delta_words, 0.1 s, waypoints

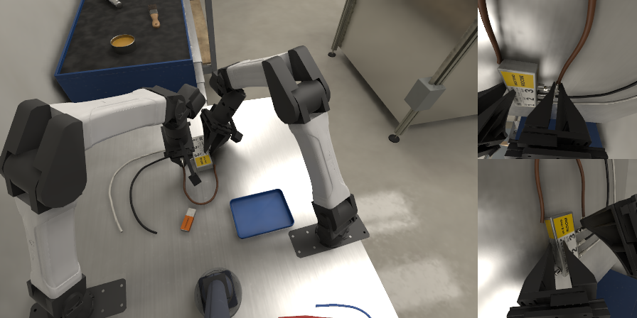R -90 611 473, -55 75 -36, -73 -65 -23, 21. L -165 610 423, -16 95 27, -95 -7 -31, 9. Camera 636, 0 81 58, 100 0 0

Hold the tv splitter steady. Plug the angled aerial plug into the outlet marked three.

R right 0 tipaway 0 close 1 L down 2 away 2 tipleft 1 close 9
